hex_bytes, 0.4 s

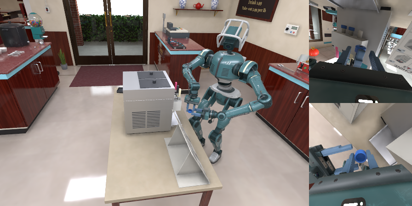R 309 768 1167, -3 100 -5, -93 -1 36, 34. L 335 772 1159, -93 10 36, -36 0 -93, 56. Base. Camera 944, 2 52 86, 100 -3 0

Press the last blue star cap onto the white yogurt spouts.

800800800800800800FE47F77F79458008008007E8800800800
